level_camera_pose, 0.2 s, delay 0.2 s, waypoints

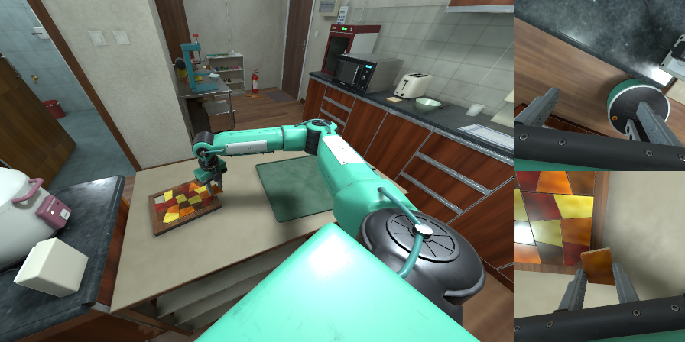R -167 522 467, 0 100 0, 69 0 72, 37. L -637 371 -14, 0 100 0, 79 0 61, 110. Base. Head -38 42. Camera 1428, 0 67 74, 100 0 0
R458630367500600500569500572037 L341593246500600500579500561110 B500500500 E500500

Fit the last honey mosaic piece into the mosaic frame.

R433631366500600501574500567000 L341593247500600500579500561110 E504500
